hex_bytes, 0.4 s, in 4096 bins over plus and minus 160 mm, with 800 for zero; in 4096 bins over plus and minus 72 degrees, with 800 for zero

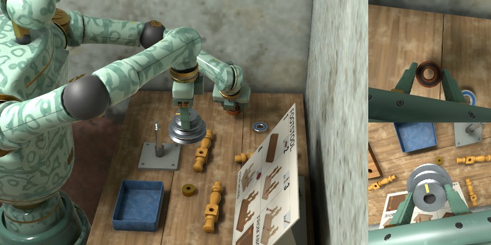R -41 918 1221, 0 100 1, 9 0 100, 56. L 102 1184 1614, 10 87 49, 97 2 -24, 46. Base. Camera 1992, -3 61 79, 100 5 0

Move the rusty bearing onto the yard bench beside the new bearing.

8008008008008008009D979B85997B7FF800812B2D800800800
